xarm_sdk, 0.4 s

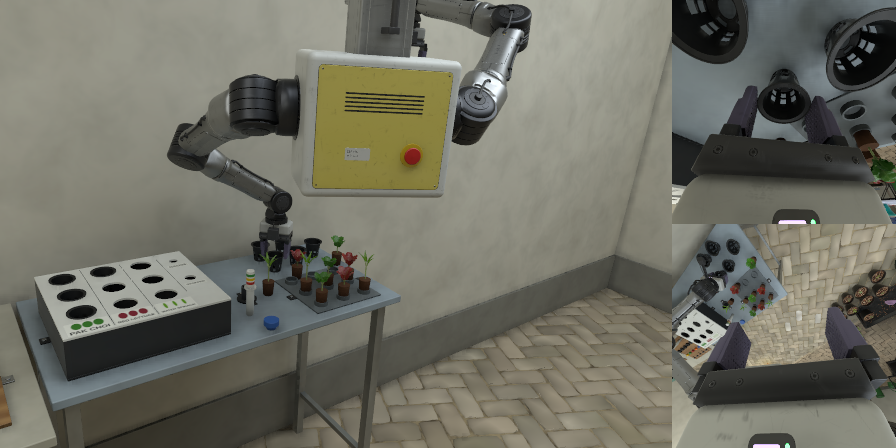R 545 -248 654, 0 0 -100, 0 -100 0, 94. L 475 134 62, 0 0 -100, -34 -94 0, 60. Base. Camera -1066 306 706, 92 -22 -33, -20 -98 7
right.set_servo_cartesian([544.8, -248.1, 654.0, 180.0, 0.0, 0.0])
right.set_gripper_position(850)
left.set_servo_cartesian([475.0, 134.2, 62.3, 179.9, -0.1, -19.9])
left.set_gripper_position(545)
base.move(0.0, 0.0, 0.0)

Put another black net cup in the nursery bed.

left.set_servo_cartesian([471.0, 140.7, 86.3, 180.0, -0.2, -19.9])
left.set_gripper_position(515)
base.move(0.0, -0.1, 0.0)
